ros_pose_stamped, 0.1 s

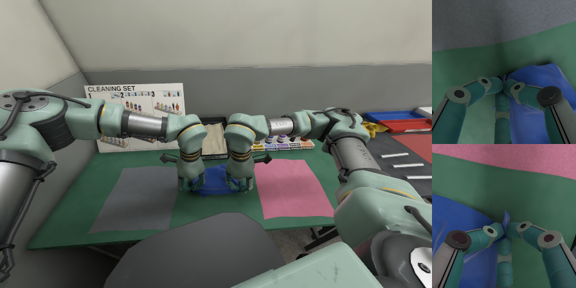R 342 -189 39, -13 -5 -99, -78 62 7, 2, tips 0 -9 147, 9 5 146, -8 5 147. L 398 -20 33, -7 12 -99, 100 3 -7, 2, tips 0 8 146, 9 -5 147, -7 -6 146. Base. Head -17 43. Camera 105 -26 507, 70 -22 -69, -30 -96 0
right_pose: {position: {x: 0.3417, y: -0.1892, z: 0.0386}, orientation: {x: 0.434, y: -0.898, z: -0.006, w: 0.068}}
right_gripper: {position: 0.0025}
right_thumb: {thumb_x: 0.0000, thumb_y: -0.0085, thumb_z: 0.1468}
right_index: {index_x: 0.0085, index_y: 0.0055, index_z: 0.1464}
right_middle: {middle_x: -0.0075, middle_y: 0.0052, middle_z: 0.1466}
left_pose: {position: {x: 0.3985, y: -0.0205, z: 0.0332}, orientation: {x: -0.695, y: -0.716, z: -0.018, w: 0.068}}
left_gripper: {position: 0.0021}
left_thumb: {thumb_x: 0.0000, thumb_y: 0.0075, thumb_z: 0.1460}
left_index: {index_x: 0.0095, index_y: -0.0050, index_z: 0.1469}
left_middle: {middle_x: -0.0066, middle_y: -0.0061, middle_z: 0.1458}
base: {forward: 0.0000, left: 0.0000, turn_left: 0.000}
head: {pan: -0.300, tilt: 0.750}

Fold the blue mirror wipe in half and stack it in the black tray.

right_pose: {position: {x: 0.3459, y: -0.1909, z: 0.0532}, orientation: {x: 0.438, y: -0.897, z: -0.006, w: 0.056}}
right_gripper: {position: 0.0000}
right_thumb: {thumb_x: 0.0000, thumb_y: -0.0044, thumb_z: 0.1450}
right_index: {index_x: 0.0037, index_y: 0.0024, index_z: 0.1440}
right_middle: {middle_x: -0.0036, middle_y: 0.0020, middle_z: 0.1446}
left_pose: {position: {x: 0.4031, y: -0.0206, z: 0.0489}, orientation: {x: -0.692, y: -0.719, z: -0.014, w: 0.057}}
left_gripper: {position: 0.0000}
left_thumb: {thumb_x: 0.0000, thumb_y: 0.0036, thumb_z: 0.1443}
left_index: {index_x: 0.0033, index_y: -0.0026, index_z: 0.1443}
left_middle: {middle_x: -0.0034, middle_y: -0.0023, middle_z: 0.1436}
base: {forward: 0.0000, left: -0.0001, turn_left: 0.000}
head: {pan: -0.302, tilt: 0.750}
